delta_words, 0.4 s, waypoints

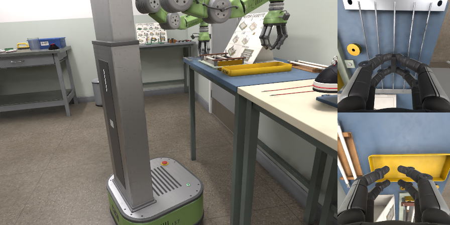R 461 121 1106, 0 100 0, -98 0 -17, 17, tips 18 -16 146, 18 16 146, -18 17 146, -18 -17 147. L 229 212 1659, 0 100 0, -18 0 98, 5, tips 18 10 146, 18 -11 146, -18 -10 146, -18 11 146. Base. Camera 1055, -2 35 94, 100 6 0

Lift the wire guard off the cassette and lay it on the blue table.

R right 0 open 1t500500500i500501500m500500500r500500500 L right 1 down 2 near 1 tipaway 0 close 5t500501500i500499500m500500501r500500501
